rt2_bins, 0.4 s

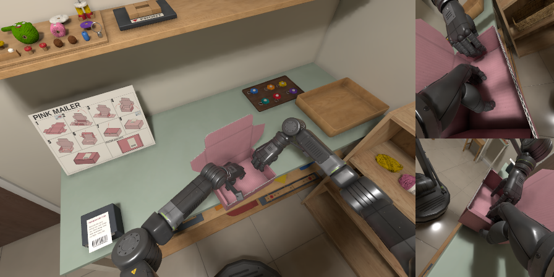R 510 -186 857, -1 3 -100, -22 98 3, 4, tips 15 38 123, 21 56 124, 3 57 124, -12 62 120, -28 58 109. L 492 -44 838, 1 0 -100, -47 88 -1, 59, tips 16 -10 125, 21 -85 125, 4 -84 125, -12 -85 122, -28 -87 109. Base. Camera 169 130 1640, 58 -13 -80, -28 -96 -4

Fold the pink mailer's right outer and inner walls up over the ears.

0 128 129 123 128 128 128 255 128 128 128 128 128 128 128 128 128 128 128 128 128 128 128 128 128 128 128 128 128 87 127 129 128 128 128 128 128 128 128 128 128 128 128 128 128 128 128 128
